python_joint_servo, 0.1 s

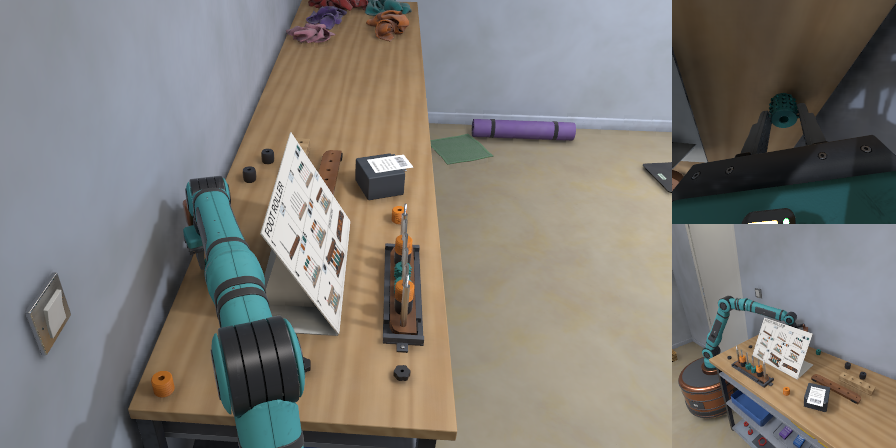R joints 50 24 77 2 64 -9, 637 -677 884, 19 -17 -97, 67 75 0, 38. Base. Camera -80 284 1824, 31 -75 -58, -92 -38 0
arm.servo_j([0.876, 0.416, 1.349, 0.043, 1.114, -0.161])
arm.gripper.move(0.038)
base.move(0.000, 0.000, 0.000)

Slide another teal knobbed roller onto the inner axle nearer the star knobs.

arm.servo_j([0.886, 0.402, 1.286, 0.053, 1.194, -0.201])
arm.gripper.move(0.028)
